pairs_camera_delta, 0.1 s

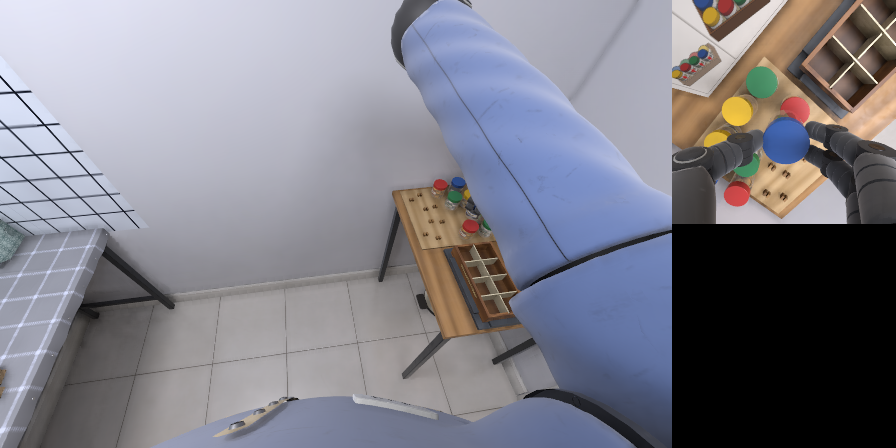R 494 -73 971, 1 61 79, -70 57 -43, 45, tips 0 -34 176, 15 33 178, -15 34 178. Base. Camera 889, 0 -61 -79

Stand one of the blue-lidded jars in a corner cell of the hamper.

position x=+9 y=+39 z=-26 rotation rx=-0.5 ry=-0.4 rz=+0.3 grip=-14 thumb thumb_x=+0 thumb_y=+23 thumb_z=-7 index index_x=+0 index_y=-19 index_z=-5 middle middle_x=+0 middle_y=-19 middle_z=-5 | base forward=+0 left=+0 turn_left=+0.0
